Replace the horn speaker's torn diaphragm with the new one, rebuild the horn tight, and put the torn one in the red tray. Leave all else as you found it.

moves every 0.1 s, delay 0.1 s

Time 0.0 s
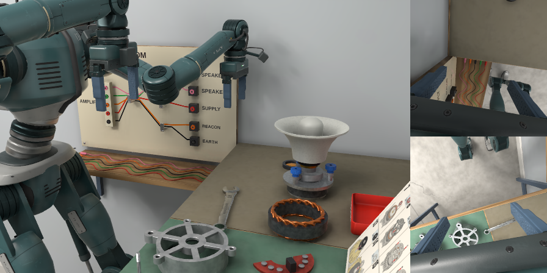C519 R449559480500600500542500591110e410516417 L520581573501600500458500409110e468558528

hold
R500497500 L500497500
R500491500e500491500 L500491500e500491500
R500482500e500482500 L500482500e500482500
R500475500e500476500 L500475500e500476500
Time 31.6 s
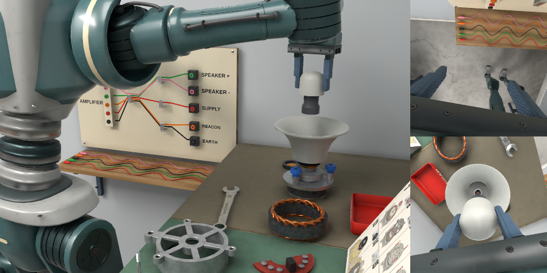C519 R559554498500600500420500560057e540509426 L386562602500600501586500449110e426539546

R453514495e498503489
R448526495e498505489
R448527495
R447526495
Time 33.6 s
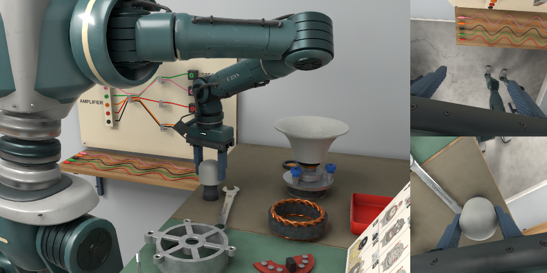C519 R499608492501600500420500560057e543522439 L385562602500600501586500449110e426539546

R501500501
hold
hold
R500500500
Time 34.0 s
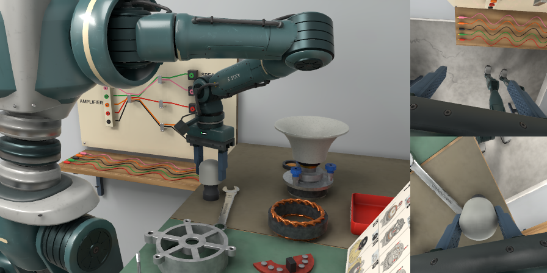C519 R500608492500600500420500560057e543522439 L385562602500600501586500449110e426539546

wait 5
R500500500500500500513
hold
hold
hold
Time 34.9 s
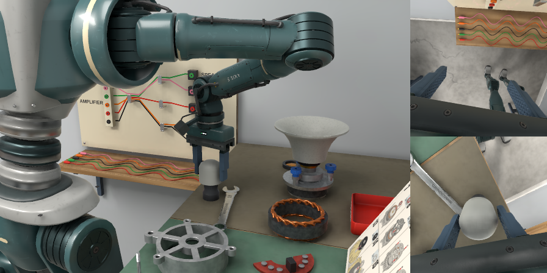C519 R500608492500600500420500560069e543522439 L386562602500600501586500449110e426539546

R500493500
R500480500
R500465500
R500455500500501501500
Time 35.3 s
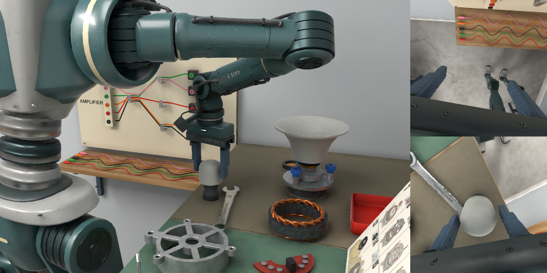C519 R500605492500600500420500560070e543521438 L386562602500600501586500449110e426539546

R506451501500502501470
R516452502499503500500
R528462502499503500500
R540473504500503500500
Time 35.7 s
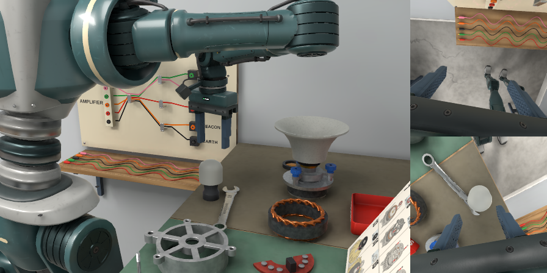C519 R502585493500600500421500562057e542515430 L385562602500600501586500449110e426539546

R549482504500503500500
R551486505500503500500
R552487505500503499500
R551488505499503499500e499496497
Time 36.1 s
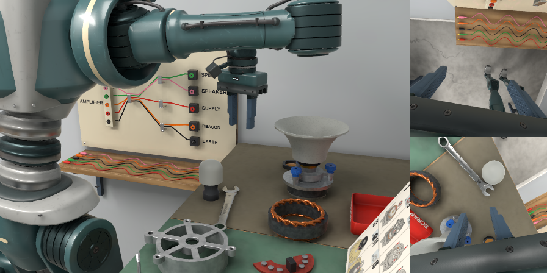C519 R521576494499600500424499565040e540515422 L386562602500600501586500449110e426539546

R552487505499503499500e500494501
R551487505500503500500
R551490505500503500500
R551493505500503499500
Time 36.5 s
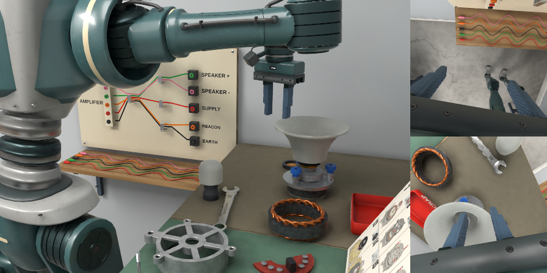C519 R542571497499600500427500568040e540513422 L385562602500600501586500449110e426539546

R543504504500502499500
R529520503500502499500
R515525501500502499500
R506515501
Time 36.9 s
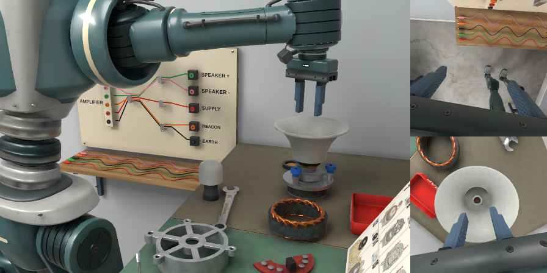C519 R559572498499600500429499571040e541513426 L386562602500600501586500449110e426539546

R501504501
hold
hold
hold
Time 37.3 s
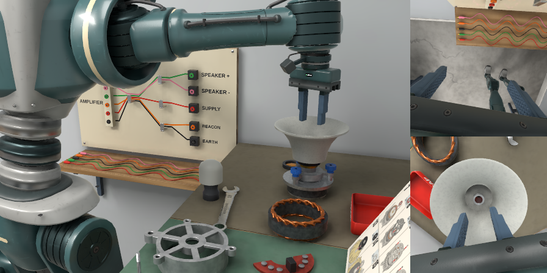C519 R561576499500600500430500571040e541514427 L385562602500600501586500449110e426539546

R500513499
R500527499
R500538499
R500538500e501505507
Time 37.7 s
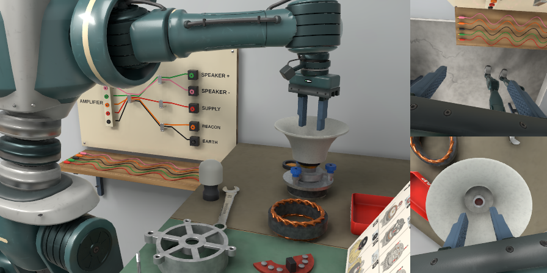C519 R561582498500600500430500571040e541515427 L385562602500600501586500449110e426539546

R500532500
R500521501500500500524
R500512500
R500506500
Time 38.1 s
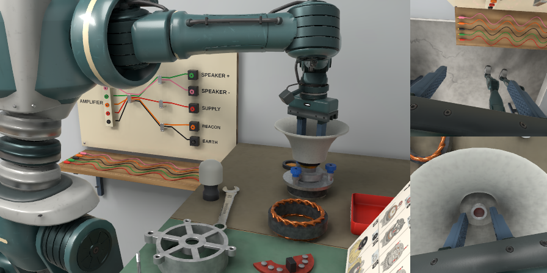C519 R561594498500600500430500572041e542517429 L386562602500600501586500449110e426539546

hold
hold
hold
hold
hold
